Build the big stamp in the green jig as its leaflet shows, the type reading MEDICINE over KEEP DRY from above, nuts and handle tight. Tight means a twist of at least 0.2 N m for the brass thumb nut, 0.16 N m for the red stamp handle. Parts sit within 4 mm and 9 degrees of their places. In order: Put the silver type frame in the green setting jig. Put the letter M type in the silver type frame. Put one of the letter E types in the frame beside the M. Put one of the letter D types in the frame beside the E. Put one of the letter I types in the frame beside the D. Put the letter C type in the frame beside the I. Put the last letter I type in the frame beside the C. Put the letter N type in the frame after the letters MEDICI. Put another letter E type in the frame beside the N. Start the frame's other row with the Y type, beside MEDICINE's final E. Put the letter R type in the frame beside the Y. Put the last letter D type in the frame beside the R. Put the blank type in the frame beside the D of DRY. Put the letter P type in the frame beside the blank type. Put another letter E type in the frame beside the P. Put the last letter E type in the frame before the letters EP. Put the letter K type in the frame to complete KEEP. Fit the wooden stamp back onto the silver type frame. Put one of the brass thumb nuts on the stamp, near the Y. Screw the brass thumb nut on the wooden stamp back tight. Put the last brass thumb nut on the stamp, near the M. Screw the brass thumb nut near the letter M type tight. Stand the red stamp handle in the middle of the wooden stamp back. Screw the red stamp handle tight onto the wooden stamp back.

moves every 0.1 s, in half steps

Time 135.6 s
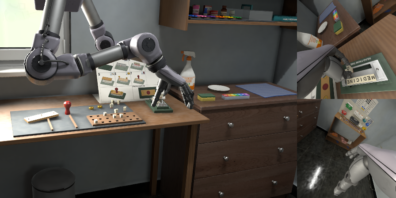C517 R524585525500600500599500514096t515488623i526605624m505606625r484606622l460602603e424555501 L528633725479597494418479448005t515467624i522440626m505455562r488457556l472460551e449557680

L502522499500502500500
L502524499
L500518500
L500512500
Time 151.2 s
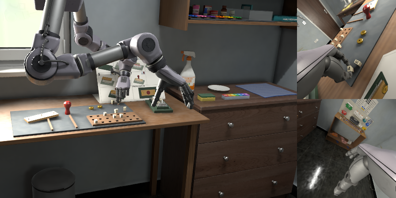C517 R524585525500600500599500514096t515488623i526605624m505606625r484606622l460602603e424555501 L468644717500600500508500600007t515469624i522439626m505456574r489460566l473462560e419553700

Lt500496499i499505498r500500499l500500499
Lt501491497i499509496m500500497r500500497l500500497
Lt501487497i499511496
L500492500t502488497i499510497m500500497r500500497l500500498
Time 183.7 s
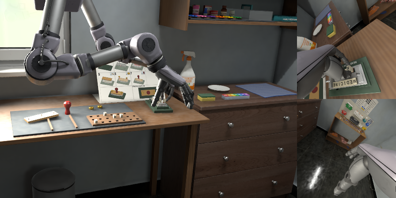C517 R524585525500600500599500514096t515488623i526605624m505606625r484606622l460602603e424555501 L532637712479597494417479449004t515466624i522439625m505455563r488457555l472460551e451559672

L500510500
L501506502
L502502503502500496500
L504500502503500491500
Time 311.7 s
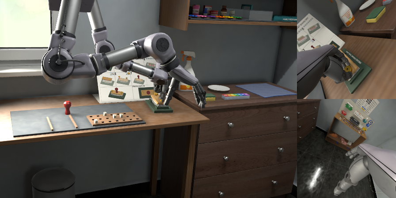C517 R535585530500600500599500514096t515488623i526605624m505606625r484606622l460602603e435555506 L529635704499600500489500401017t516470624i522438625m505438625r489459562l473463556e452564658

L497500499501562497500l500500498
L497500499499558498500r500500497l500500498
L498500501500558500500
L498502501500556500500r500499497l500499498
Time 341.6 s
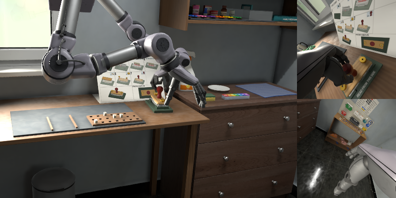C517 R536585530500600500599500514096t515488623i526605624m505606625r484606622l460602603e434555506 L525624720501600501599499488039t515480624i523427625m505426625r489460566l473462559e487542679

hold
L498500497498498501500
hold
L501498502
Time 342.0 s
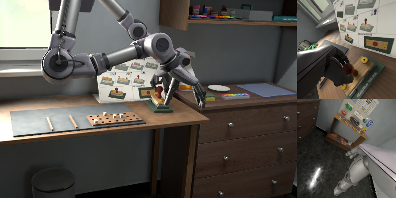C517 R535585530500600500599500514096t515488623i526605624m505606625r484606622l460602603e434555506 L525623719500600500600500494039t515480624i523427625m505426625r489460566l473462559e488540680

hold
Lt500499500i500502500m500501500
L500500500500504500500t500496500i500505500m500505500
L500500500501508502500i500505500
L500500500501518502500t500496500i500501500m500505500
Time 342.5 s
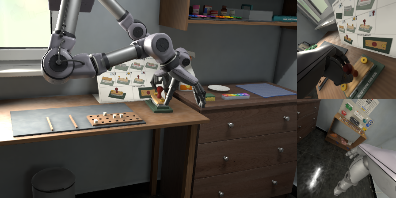C517 R535585530500600500599500514096t515488623i526605624m505606625r484606622l460602603e434555506 L525623720500600500599500490034t515478624i523429626m505429626r489460566l473462559e488541679

L500500500500530500500i500503499m500501499
L500502500499562498500t501488498i499507498m500505498r500500498l500500499
L502502499501596497500t502480495i499511497m500509496r500500497l500500497
L501502497502612499500t502478493i499512497m500511496r500500497
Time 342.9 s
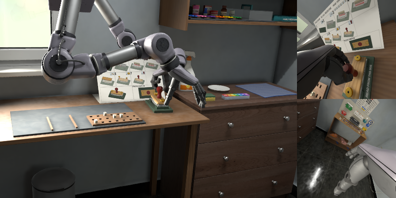C517 R535585530500600500599500514096t515488623i526605624m505606625r484606622l460602603e434555506 L525623719500600499585499448031t515476624i523430625m505430625r489460564l473462558e476552673

L499502498502616499500t502478494i499513497m500512496r500500497l500500498
L500502500502614499500r500500497l500500498
L499502498502616499500r500500497l500500498
L497502499500618500500r500499497l500500498
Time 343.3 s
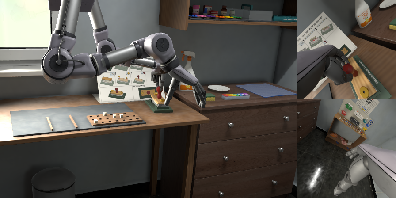C517 R535585530500600500599500514096t515488623i526605624m505606625r484606622l460602603e435555506 L525623719500600500505500400030t515476624i522431625m505430625r489460560l473462554e452563668

L498502501500618500500
L498502501501618497500r500499498l500499498
L497502499501618497500
L498502501499614498500t501478494i499511498r500499498l500499498
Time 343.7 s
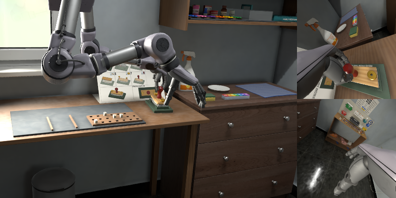C517 R535585530500600500599500514096t515488623i526605624m505606625r484606622l460602603e434555506 L525623719499600500426499433030t515476624i522431625m505431625r488459557l473461552e432565675

L497502502499614498500
L497502502499608498500
L498502504497606499500i499511497r500499499l500499499
L498502504497604499500
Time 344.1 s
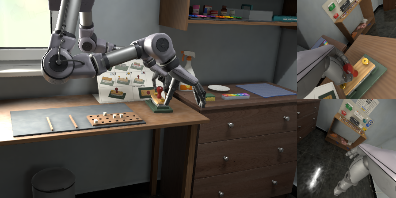C517 R535585530500600500599500514096t515488623i526605624m505606625r484606622l460602603e434555506 L525623719499600501400499508030t515476624i522431625m505431625r488457556l472461551e426560692

L498502504497606499500
L499502503498608501500
L501502504498610501500
L501502504498614501500
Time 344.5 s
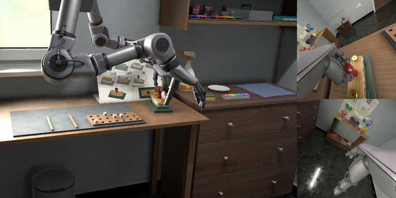C517 R535585530500600500599500514096t515488623i526605624m505606625r484606622l460602603e434555506 L524624719500600501438499579030t515476624i522431625m505431625r488457555l472460551e440554704

L501502504498614501500
L502502503498608501500
L502500503498590501500
L501500502499578503500
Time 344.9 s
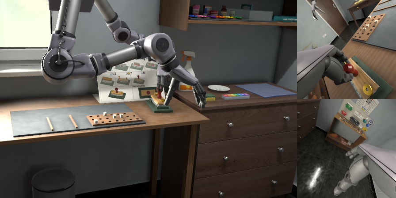C517 R535585530500600500599500514096t515488623i526605624m505606625r484606622l460602603e434555507 L524624720501600500507500600030t516475624i523430625m505430625r488457555l472460551e467546701

L503500501499566503500
L502500499499538503500t499479494i499513497m500511497
L502500499501514502500
hold
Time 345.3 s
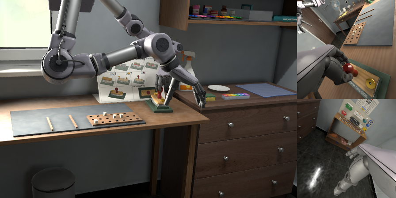C517 R535585530500600500599500514096t515488623i526605624m505606625r484606622l460602603e434555506 L524624720500600500532500595030t514475624i523430625m505430625r488457555l472460551e483536697

L502500499
hold
hold
L500500500500500500500
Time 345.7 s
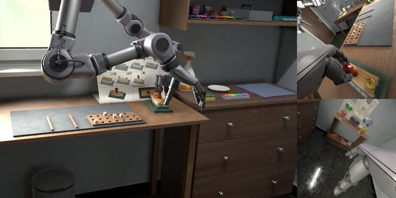C517 R535585530500600500599500514096t515488623i526605624m505606625r484606622l460602603e434555506 L524624720500600500532500595030t514475624i522430625m505430625r488457555l472460551e483537697

hold
hold
Lt503479494i499512497m500512496
L502500499t502483495i499510498m500510497
L503500498500496500500t501493499i500504499m500504499
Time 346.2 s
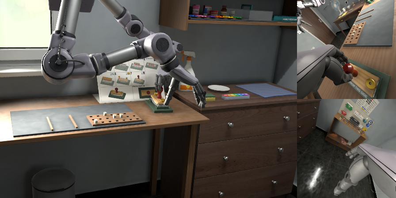C517 R535585530500600500599500514096t515488623i526605624m505606625r484606622l460602603e434555506 L524623720500600500531500595031t514476624i522431625m505430625r488457555l472460551e483537697

L504500499500490500500t499500500i500499500m500499500
L504502499502476499500t499500500
L502502499502456499500t500500499i500499500m500499500
L497502499500430500500t500501500m500499500
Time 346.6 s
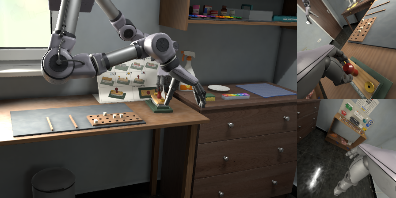C517 R535585530500600500599500514096t515488623i526605624m505606625r484606622l460602603e435555506 L525624719500600501506499600035t513478624i523428626m505428625r488457555l472460551e474543699

L498500501499404498500t500502500i500498500m500497500
L498500501499392498500t500502500m500498500
L497500499499388498500
L501500497499384498500
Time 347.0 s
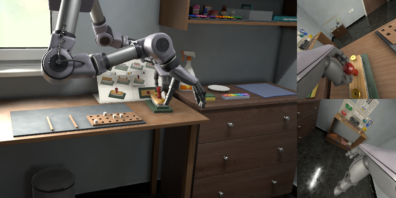C517 R535585530500600500599500514096t515488623i526605624m505606625r484606622l460602603e435555506 L525624720498600501432498574039t513480624i523426626m505426625r488457555l472460551e445553704

L499500496498386497500t501500500r500501502l500501502
L499500498499386496500r500501505l500501504
L499502498501388497500t502500501r500501505l500502506
L502500499501390497500r500501505l500502505
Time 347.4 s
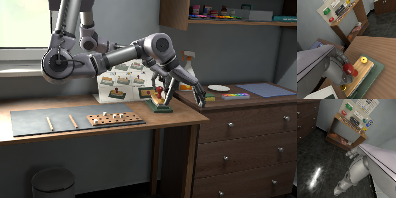C517 R535585530500600500599500514096t515488623i526605624m505606625r484606622l460602603e434555506 L524624719499600499400499498039t514480624i523426626m505426625r488458560l473462556e427559696

L503500498503390498500t501500500r500501505l500501504
L502500499504390499500r500501505l500500503
L502502499503386501500r500501503
L503502501503388501500
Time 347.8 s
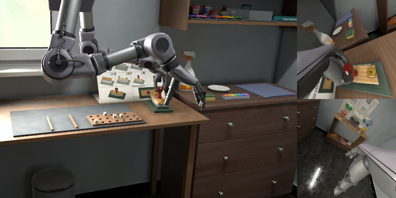C517 R535585530500600500599500514096t515488623i526605624m505606625r484606622l460602603e434555506 L525624719500600498435499424039t515480624i523426626m505426625r489460566l473462559e430565677

L504500499503384501500
L504500499504386502500
L503500501504384502500
L501498502502386503500
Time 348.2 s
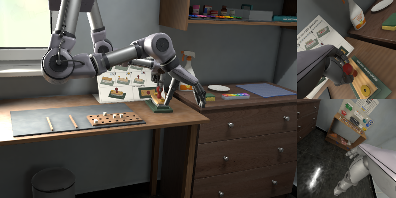C517 R535585530500600500599500514096t515488623i526605624m505606625r484606622l460602603e434555507 L525624719501600499515499401039t515480624i523426626m505426625r489460566l473462559e449564668

L501498502501386502500
L503498501501386502500
L500498500501388504500
L499498503501388504500
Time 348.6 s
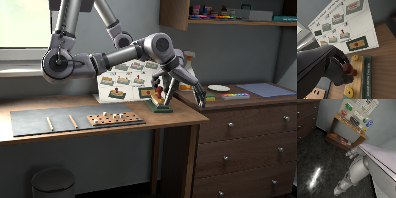C517 R535585530500600500599500514096t515488623i526605624m505606625r484606622l460602603e434555506 L525624719501600500585499447039t515480624i523426626m505426625r489460566l473462559e473554672

L499496503499388503500
L498494501499414503500
L497494499498458504500m500501500
L498498497
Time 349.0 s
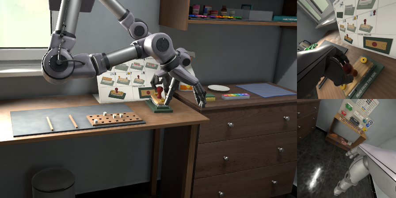C517 R535585530500600500599500514096t515488623i526605624m505606625r484606622l460602603e434555506 L525624720500600500600500494039t515480624i523426626m505426626r489460566l473462559e489539679

hold
hold
L500500500500502500500t500497500i500504500m500504500
L497500499500506500500t500496500i499506500m500505500
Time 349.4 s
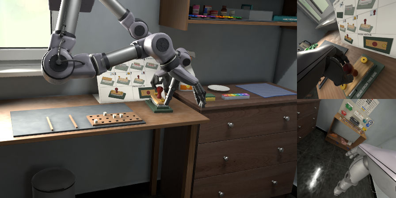C517 R535585530500600500599500514096t515488623i526605624m505606625r484606622l460602603e434555506 L525623719500600500600500493036t515478624i523428626m505428626r489460566l473462559e490539680

L497500499500514500500t500496500i499506500m500501500
L500500500500522500500t500499500i500502499m500501499
L502502499500548500500t501491498i500505498m500505498r500500499l500500499
L502502499499584498500t501482496i499509498m500509497r500500497l500500497
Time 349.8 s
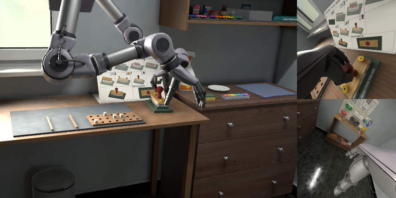C517 R536585530500600500599500514096t515488623i526605624m505606625r484606622l460602603e434555506 L525623720500600500596500472033t515477624i523429625m505429625r489460566l473462559e483546676

L501502497499606498500t502478493i499512497m500511496
L501502497502618499500t501479494r500500497l500500497
L499502498502616499500t501479494i499513497m500512497r500500497l500500498
L499500498502618499500l500500498
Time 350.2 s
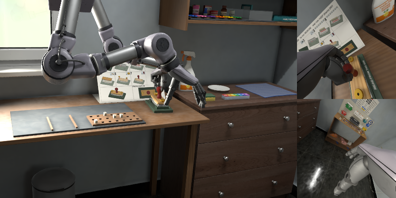C517 R535585530500600500599500514096t515488623i526605624m505606625r484606622l460602603e435555506 L525624719500600499534499406030t515476624i523430625m505430625r489460561l473462555e461560668

L499500498502616499500m500511497r500500497l500500498
L499502498499616498500
L498502501499616498500i499512497r500499497l500499498
L498502501499616498500
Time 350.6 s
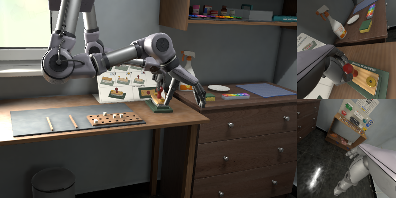C517 R535585530500600500599500514096t515488623i526605624m505606625r484606622l460602603e435555506 L525624719499600500449499414030t515476624i522431625m505430625r488459558l473462553e438566671

L498502501499614498500
L498500501499612498500r500499499l500499499
L498500501499610498500
L499502503499608498500
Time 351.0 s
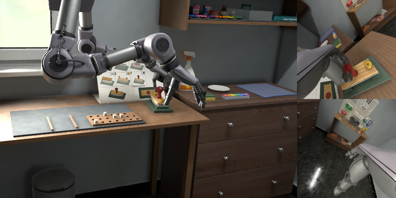C517 R535585530500600500599500514096t515488623i526605624m505606625r484606622l460602603e434555506 L525624719499600501402499480030t515476624i522431625m505431625r488458557l472461552e426563685

L499502503497606499500r500499499l500499499
L499500503497604499500
L499502503497606499500
L501502504496610501500
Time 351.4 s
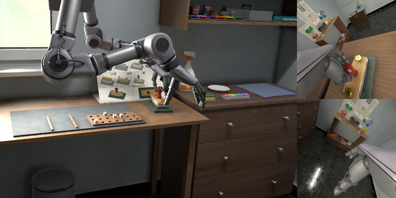C517 R535585530500600500599500514096t515488623i526605624m505606625r484606622l460602603e434555506 L524624719500600501418499557030t515476624i522431625m505431625r488457556l472460551e433556702

L501500504497614502500
L501500504498616501500
L502502503498612501500
L502500503498596501500
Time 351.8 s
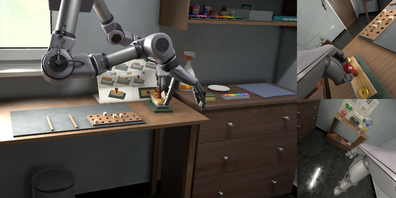C517 R535585530500600500599500514096t515488623i526605624m505606625r484606622l460602603e434555507 L525624719501600500488500599030t516476624i523430625m505431625r488457556l472460551e460549702

L503500501499578503500
L501502502501568502500
L502500499501550502500
L502498499501524502500t499479494
